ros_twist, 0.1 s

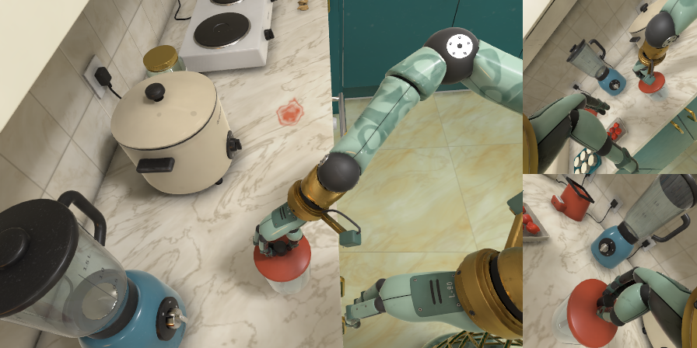R 523 -114 125, 4 1 -100, 98 20 5, 17, tips 12 26 104, 18 55 105, 3 55 105. L 363 33 278, 0 0 -100, -100 0 0, 81, tips 13 10 103, 18 -89 104, 3 -89 105. Camera 432 147 702, 19 -58 -79, -98 -8 -18

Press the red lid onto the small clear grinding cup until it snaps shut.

right_twist: {linear: {x: -0.004, y: -0.001, z: -0.022}, angular: {x: 0.00, y: 0.00, z: 0.00}}
right_gripper: {position: 0.001}
right_thumb: {thumb_x: -0.001, thumb_y: -0.028, thumb_z: 0.018}
right_index: {index_x: 0.001, index_y: 0.029, index_z: 0.009}
right_middle: {middle_x: 0.000, middle_y: 0.000, middle_z: 0.000}
left_twist: {linear: {x: 0.000, y: 0.000, z: 0.000}, angular: {x: 0.00, y: 0.00, z: 0.00}}
left_gripper: {position: 0.081}
left_thumb: {thumb_x: 0.000, thumb_y: 0.000, thumb_z: 0.000}
left_index: {index_x: 0.000, index_y: 0.000, index_z: 0.000}
left_middle: {middle_x: 0.000, middle_y: 0.000, middle_z: 0.000}
